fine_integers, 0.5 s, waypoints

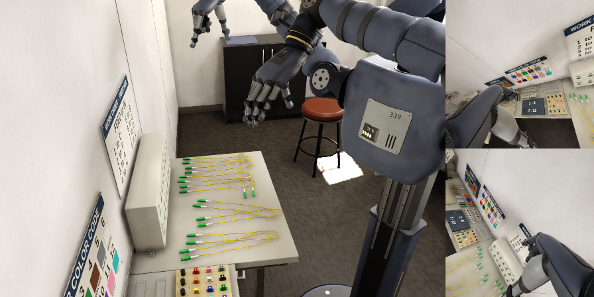R 378 -419 1553, 0 0 -100, 100 0 0, 72, tips 15 -12 123, 16 105 124, 6 44 75, -10 40 67, -22 39 61. L 433 -86 1471, 0 0 -100, -100 0 0, 96, tips 15 12 123, 21 -106 124, 4 -106 125, -13 -107 122, -28 -104 102. Base. Camera 863 419 1787, -44 -73 -53, -84 54 -5
37778,-41950,155252,-22212,-22212,-5,7195,1509,-1231,12298,1562,10545,12383,603,4382,7470,-1015,4008,6660,-2155,3868,6053,43298,-8553,147111,22216,-22204,-14,9600,1506,1198,12309,2108,-10568,12423,399,-10622,12529,-1253,-10687,12156,-2815,-10439,10221,0,0,0

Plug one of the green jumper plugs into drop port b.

42922,-45944,140876,-23086,-16903,-2398,7184,1492,-1200,12307,1552,10559,12399,617,4375,7464,-1028,4010,6671,-2123,3871,6025,43296,-8555,147110,22215,-22203,-17,9600,1506,1197,12309,2109,-10568,12423,399,-10622,12529,-1253,-10687,12156,-2815,-10439,10221,-2,0,6
